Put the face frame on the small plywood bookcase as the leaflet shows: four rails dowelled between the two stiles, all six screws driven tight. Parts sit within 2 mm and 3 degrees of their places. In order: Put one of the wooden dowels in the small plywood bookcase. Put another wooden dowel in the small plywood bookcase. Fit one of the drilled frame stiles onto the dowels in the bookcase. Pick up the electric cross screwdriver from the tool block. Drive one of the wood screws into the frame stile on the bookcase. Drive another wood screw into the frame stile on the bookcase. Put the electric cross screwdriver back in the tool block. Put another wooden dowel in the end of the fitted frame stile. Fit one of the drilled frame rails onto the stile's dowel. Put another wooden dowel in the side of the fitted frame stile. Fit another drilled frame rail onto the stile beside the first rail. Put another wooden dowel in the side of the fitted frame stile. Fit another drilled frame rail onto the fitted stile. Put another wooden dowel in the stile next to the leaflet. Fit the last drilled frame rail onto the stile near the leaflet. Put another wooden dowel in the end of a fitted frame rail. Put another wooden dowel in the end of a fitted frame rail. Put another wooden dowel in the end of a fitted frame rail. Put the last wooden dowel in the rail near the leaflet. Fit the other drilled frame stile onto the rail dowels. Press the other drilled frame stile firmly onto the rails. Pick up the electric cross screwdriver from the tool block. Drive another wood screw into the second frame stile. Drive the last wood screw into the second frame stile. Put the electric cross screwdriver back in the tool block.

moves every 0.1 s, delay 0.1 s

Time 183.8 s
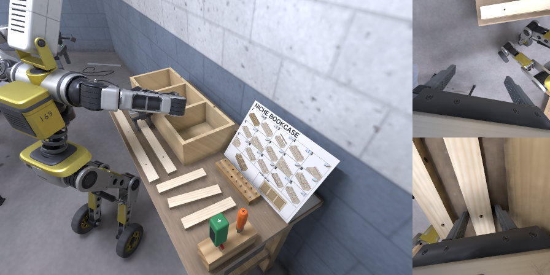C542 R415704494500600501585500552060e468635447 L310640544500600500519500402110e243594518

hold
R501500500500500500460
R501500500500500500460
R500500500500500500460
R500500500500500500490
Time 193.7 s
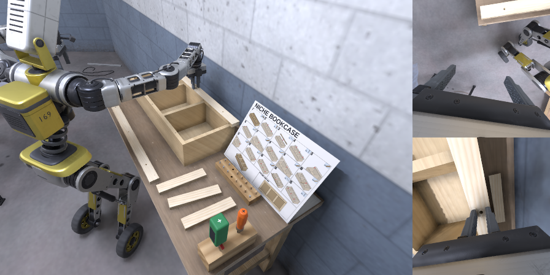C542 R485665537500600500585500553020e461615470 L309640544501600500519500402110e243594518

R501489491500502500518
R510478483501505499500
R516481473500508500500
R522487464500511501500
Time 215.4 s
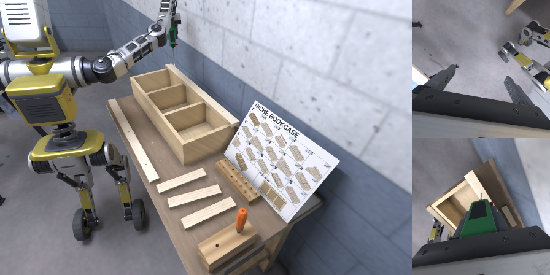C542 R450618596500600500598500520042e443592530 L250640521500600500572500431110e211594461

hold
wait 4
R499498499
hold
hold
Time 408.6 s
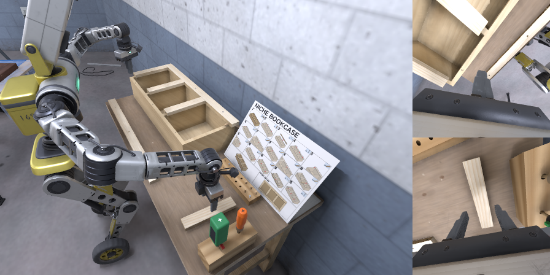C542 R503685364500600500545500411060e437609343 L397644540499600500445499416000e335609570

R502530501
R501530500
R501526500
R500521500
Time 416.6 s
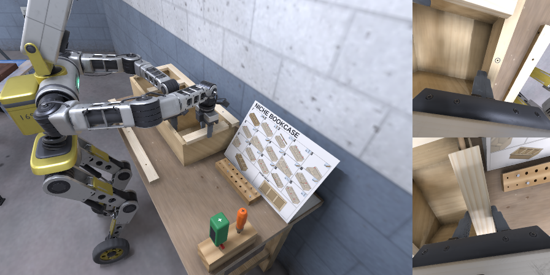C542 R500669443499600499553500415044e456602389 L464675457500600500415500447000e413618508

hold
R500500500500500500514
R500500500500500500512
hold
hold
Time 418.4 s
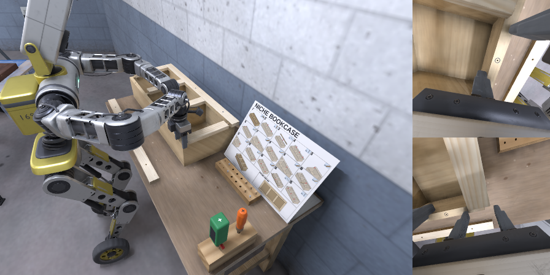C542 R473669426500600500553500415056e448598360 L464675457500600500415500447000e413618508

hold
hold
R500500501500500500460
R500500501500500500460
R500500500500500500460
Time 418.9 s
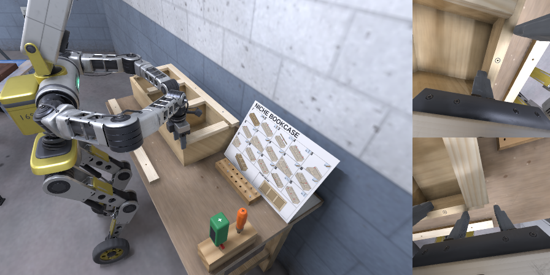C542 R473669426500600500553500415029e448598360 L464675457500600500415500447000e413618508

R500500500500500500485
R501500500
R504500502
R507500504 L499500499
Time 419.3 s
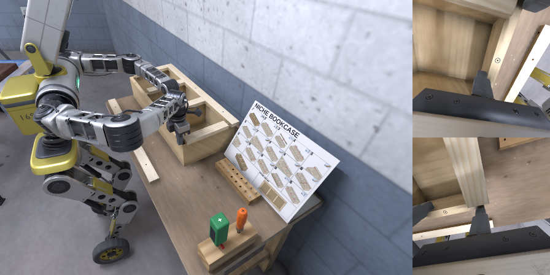C542 R473669426500600500553500415000e448598360 L464675457500600500415500447000e413618508

R508501505 L497500498
R507500505 L496500498
R506500504 L495500497
R508500505 L494500496
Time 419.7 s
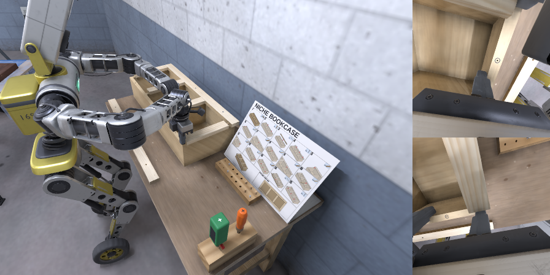C542 R475669427499600499553500415000e449598362 L463675457501600500415501447000e413618509

R509500506 L493500495
R511500507 L492500495
R511500507 L491500494
R512500507 L490500493
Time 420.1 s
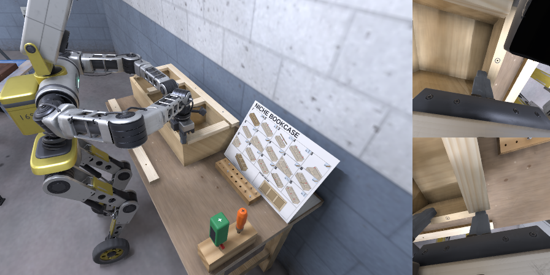C542 R476669428497600499553500415000e450599364 L464675457502600501416502446000e413618509

R513500508 L488500493
R515500509 L487500492
R515500509 L486500491
R516500510 L485500491
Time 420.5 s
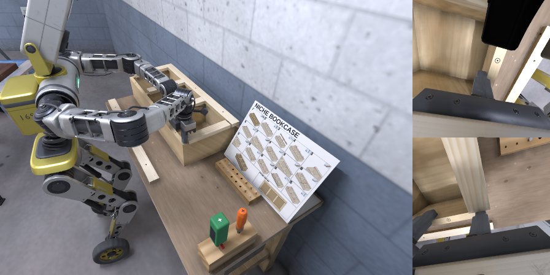C542 R477669428496600498553500415000e450599366 L464675457503600501416504446000e413618509

R518500511 L484500490
R519500512 L483500489
hold
hold
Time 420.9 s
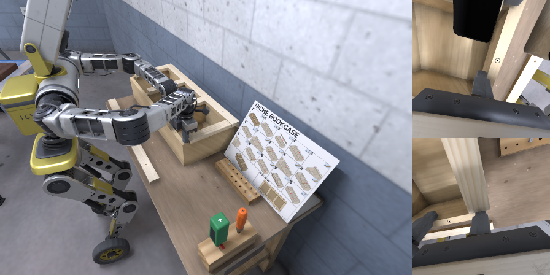C542 R478669429495600497553500415000e451599367 L464675457504600502416505446000e413618510

hold
hold
R514500509 L484500490
R512500508 L486500492
R509500506 L489500494
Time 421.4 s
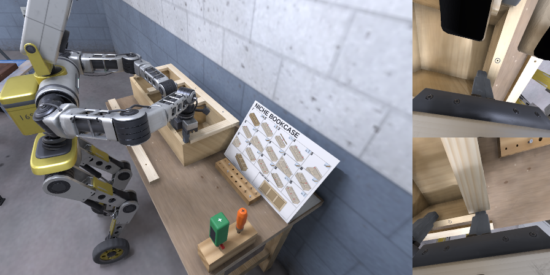C542 R479669429495600497553500415000e451599367 L464675457504600502416504446000e413618510

R505499504e498496497 L493500496
R501495501 L498497499
R497489498 L503492503
R495476496 L506478505
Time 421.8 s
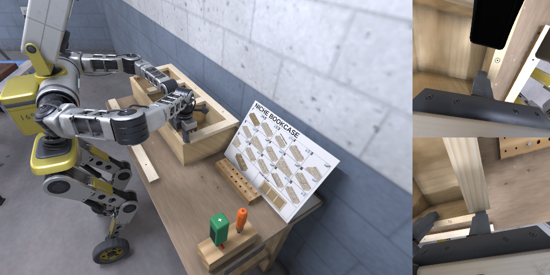C542 R479668429499600499553500415000e450598366 L464674457501600500415501447000e413618509

R497469493501500499500 L506469507
R510476487502501497500 L499466512500498501500
R524491481502502494500 L490469519500497500500
R537508474503503492500 L480479527500496500500e490489537
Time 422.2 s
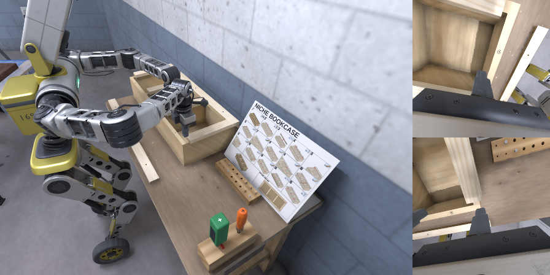C542 R481657425503600502552500414000e447595361 L464661461500600500416500446000e413612510

R545521470504503490500 L472488534500495500500e486494544
R548527468505503489500 L468493537500494501500e482497545
R549528467505504489500e495516488 L468494538500494501500
R549526467505504489500e498513493 L468494538500494501500
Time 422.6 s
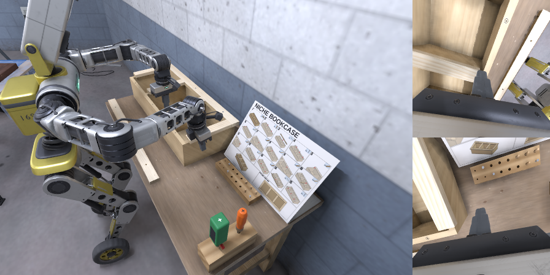C542 R500666412517598508548499412000e445600354 L452655476500600500420500439000e407609528

R549526468505504489500e499513496 L467494538500494501500
R549528468505504489500e501515500 L467495538500494501500
R548527468505503489500 L468495538500494501500
R547525469505503489500 L468494538500494501500
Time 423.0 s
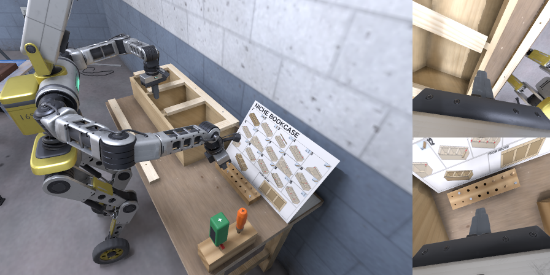C542 R521678398533594514542499409000e445606352 L438652492501600500426500433000e394608546

R545523471506503490500 L467494538500494501500
R534518477504502492500 L468495538500494501500
R522512485503502494500 L468495538500494501500
R511506494 L467494538500494501500
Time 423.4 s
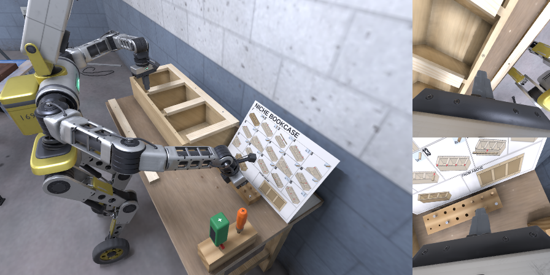C542 R538686386544588519539500408000e447616357 L424650509500600500433500426000e378609560

L468494538500494501500
L468494538500494501500
L468494538500494501500
L469494536501494500500
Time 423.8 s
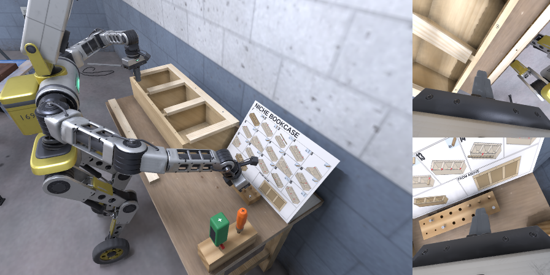C542 R540687386546587519538500408000e448618358 L408647528500600499441499420000e351609569

L471494534501495500500
L478496526500496501500
L486497516
L494499508
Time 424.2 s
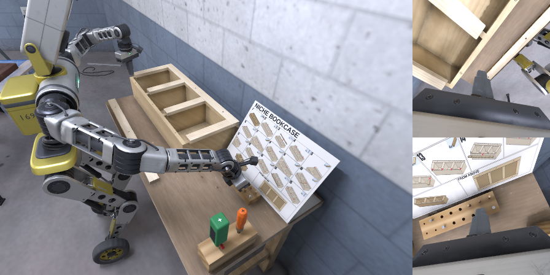C542 R540687386546587519538500408000e448618358 L398645538500600499445499416000e337610570

hold
hold
hold
hold
R501500500500500500520
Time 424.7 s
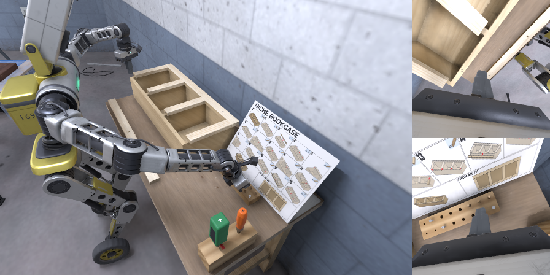C542 R540687386546587519538500408000e448618358 L397645540499600500445499416000e335610570

hold
R500500500
hold
R500501499
R500504499
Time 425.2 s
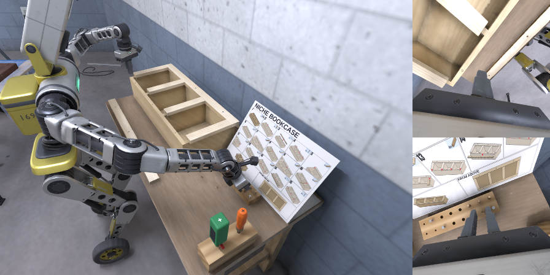C542 R540687386546587519538500408020e448618358 L397645540499600500445499416000e335610570

R500508500
R500511500
R500513499
R500511500
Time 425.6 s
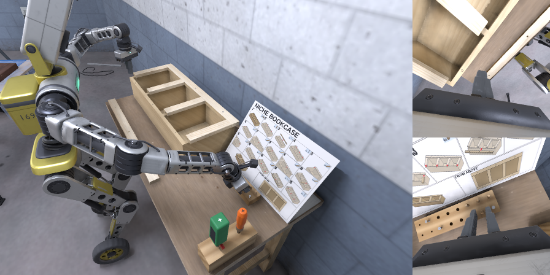C542 R540691385546587519538500407020e448620359 L397645540499600500445499416000e335610570

R500509500
R500507500 L500500500500499500500
R500505500
hold
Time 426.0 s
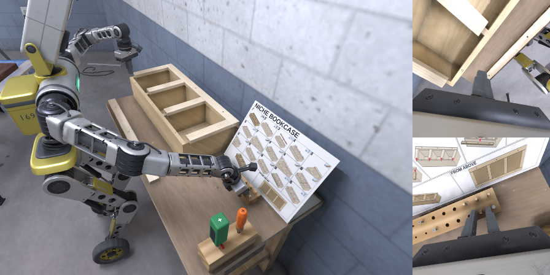C542 R540695385546587519538500408020e448622360 L397645540499600500446499416000e335610570

hold
hold
R500500500500500500480
hold
hold
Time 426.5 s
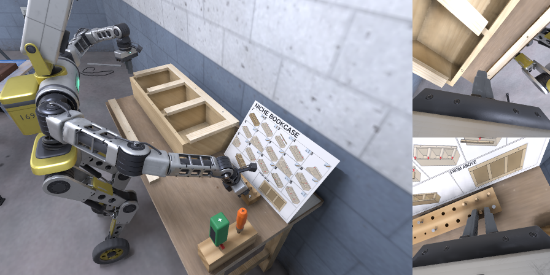C542 R540695385546587519538500408007e448622361 L397645540499600500446499416000e335610570

hold
R500498500
R500494500
R500486500
R500478500e498484494
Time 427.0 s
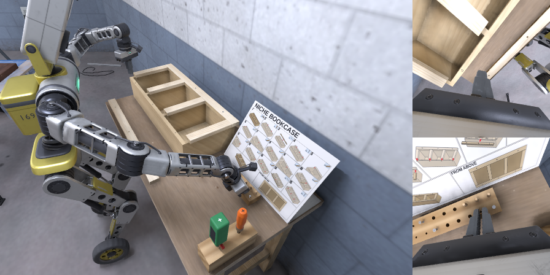C542 R540694385546587519538500407006e448622360 L397645540499600500446499416000e335610570

R499472502498498499500
R497470506496496498500
R494468513491491496500
R491465522485485493500
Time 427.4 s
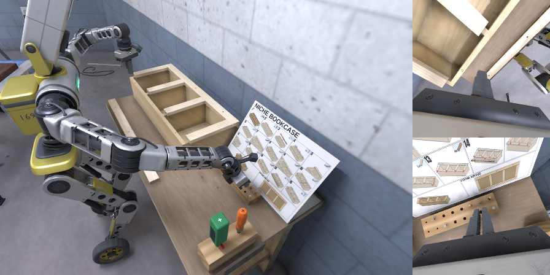C542 R539681387548586517542495409006e447612356 L397645540499600500446499416000e335610570

R488464527481481492500
R486464530479479492500
R485468533478479492500
R484474536477480493500e504479512
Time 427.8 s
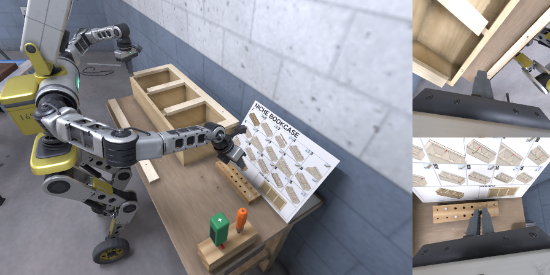C542 R534667397554584509561469427006e446605354 L397645540499600500446499416000e335610570

R483482539475480494500e508480521
R482491542475480494500e510484526
R480497544475480495500
R479499545474481497500
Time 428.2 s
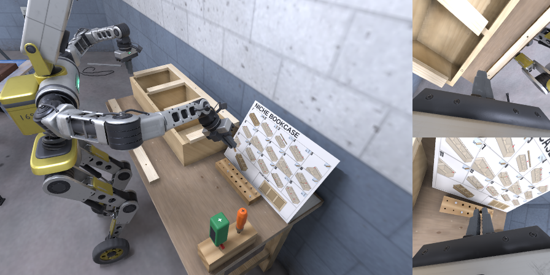C542 R527659414562579496573441466006e448597362 L397645540499600500446499416000e335610570

R479499545474482498500
R479499545474482498500e508487549
R479499545473482499500e505489552
R479498545472483500500e504501551
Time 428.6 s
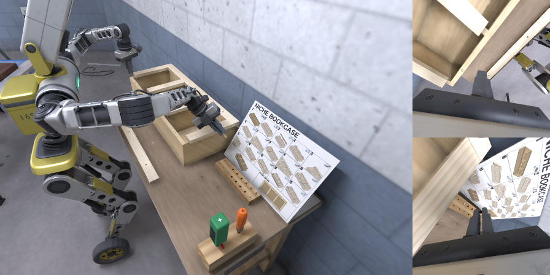C542 R517658434568572485574434513006e453592381 L397645540499600500446499416000e335609570

R479500545472484501500e501505552
R479499545472485502500
R479498545472485503500
R479498545472486503500
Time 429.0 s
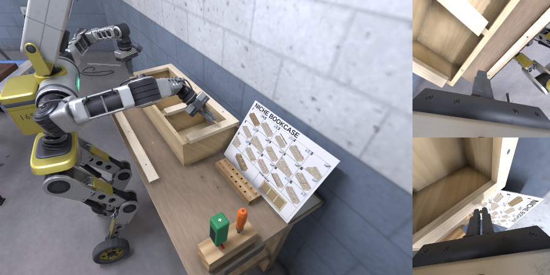C542 R507658456573563472564453561006e452593411 L397645540499600500446499416000e335609570

R479498544472487504500
R479497544472487505500
R482497537476489504500
R488498526483493503500e485517528
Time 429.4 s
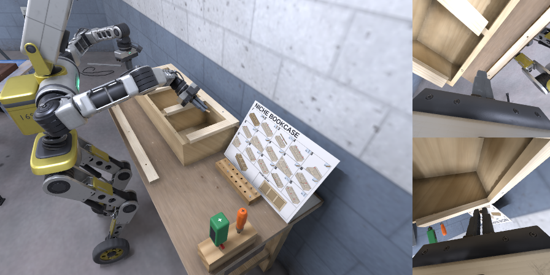C542 R499657473575554463553484583006e445597429 L397645540499600500446499416000e335609570

R494499515491496502500e492512514
hold
hold
R500500500500500500500
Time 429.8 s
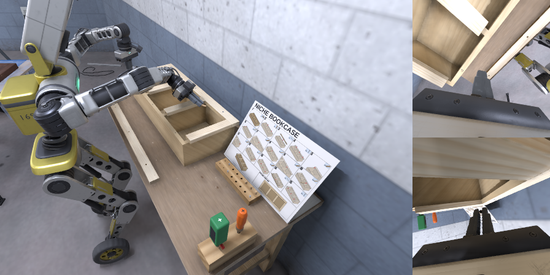C542 R495656481576550459547500588006e441602437 L397645540499600500446499416000e335610570

R500500500
hold
B500500502
B499500509
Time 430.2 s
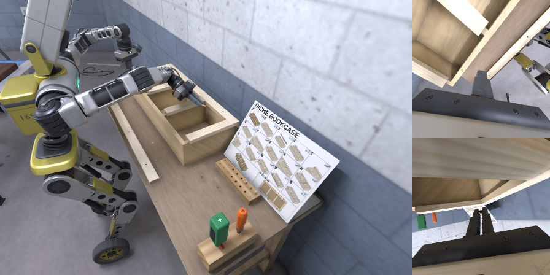C542 R495656481576550459547500588006e441602437 L397645540499600500446499416000e335610570

B498500518
B496500527
R499499501 L499500500 B495500536
B494500545
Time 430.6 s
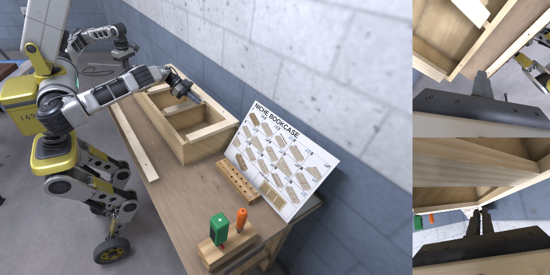C542 R492656488578550463543500590006e440602442 L392645542499600500450499413000e328610569

B493500553
R500500501 L499500501 B492499559
B492499565
B491499570
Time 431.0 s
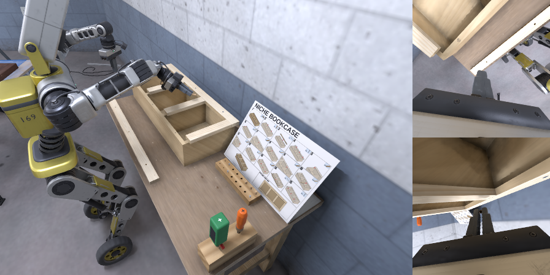C542 R480656508583550476528500596006e435602455 L372645546500600500465499406000e305610562

B491500574
R499500500 B490500577
B490499580
B489499581
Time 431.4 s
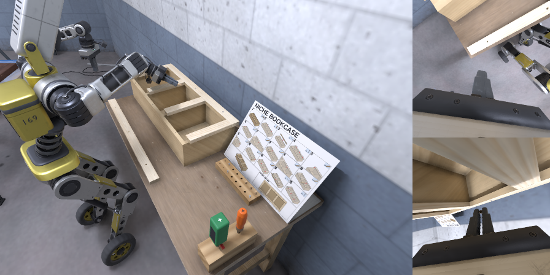C542 R454656537586550497503500600006e423602476 L340645546500600499489499401000e267610542

B489499580
B490499578
B491499576
B491499572
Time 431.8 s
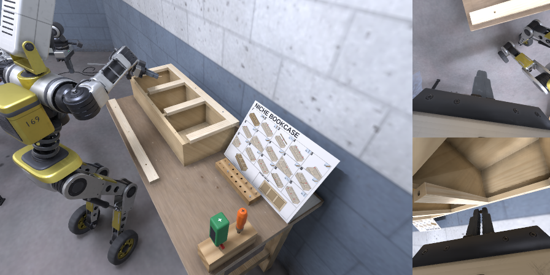C542 R423656557585550518479500598006e408602490 L311645538500600499514499401000e241610517

B491500568
B492500562
B493500555
L501500500 B494499548
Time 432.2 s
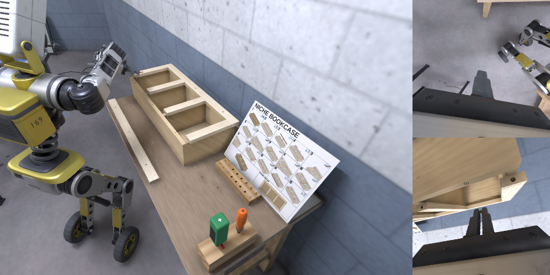C542 R398656567580550533461500592006e397602497 L290645528500600499531499405000e228610498

R501500500 B495500541
B496500532
R501500500 B497500522
B498500513
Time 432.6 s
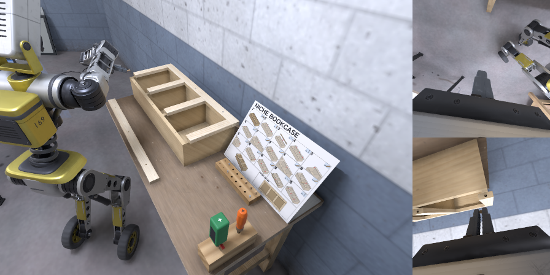C542 R379656571575550543450500587006e387602502 L278645519500600499543499410000e219610482

R502500500 L501500501
L501500501
hold
hold
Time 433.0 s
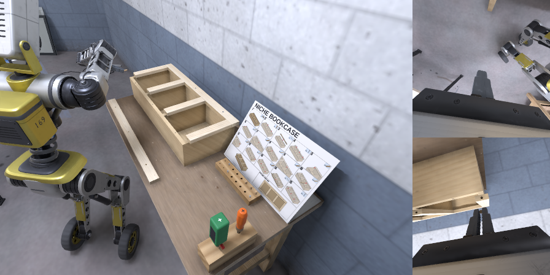C542 R376656571574550545448500585006e386602503 L276645517500600499545499411000e218610479

hold
R500507501
R500515502
R501520503500499500500e500520503
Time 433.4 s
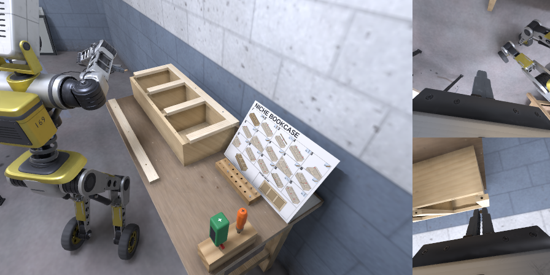C542 R376657572574550545448500585006e386602503 L276645517500600499545499411000e218610479

R504521505
R508516505
R509508506
R507503504
